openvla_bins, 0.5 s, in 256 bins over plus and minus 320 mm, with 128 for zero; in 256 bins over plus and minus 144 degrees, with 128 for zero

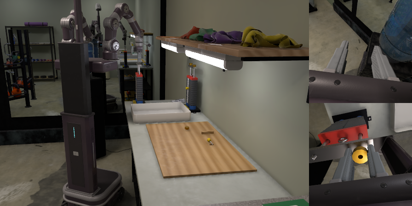R -130 -364 2337, 0 97 25, 15 25 -96, 28. L -757 -533 2631, -71 33 62, 60 -19 78, 46. Base. Camera 662, 0 -97 -26

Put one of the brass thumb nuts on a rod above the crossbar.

128 129 128 128 128 128 1 128 128 128 128 128 128 126 128 128 128
